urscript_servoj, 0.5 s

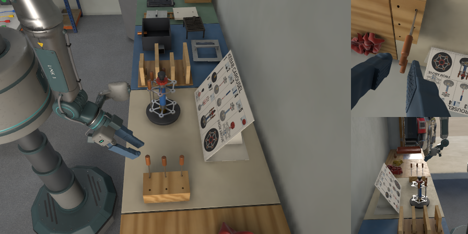R joints 56 60 125 -22 -49 -5, 386 -412 250, 58 -38 -72, 52 85 -3, 28. Torso joints 531. Base. Camera 281 -894 944, 29 59 -75, 90 -44 1
servoj([0.9853, 1.0445, 2.1823, -0.3792, -0.8517, -0.0862])
rq_move(175)
set_torso([0.531])
set_base([0.000, 0.000, 0.0000])

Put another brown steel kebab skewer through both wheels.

servoj([0.9484, 1.1510, 2.0378, -0.3405, -0.8178, -0.0759])
set_base([0.000, 0.000, 0.0002])
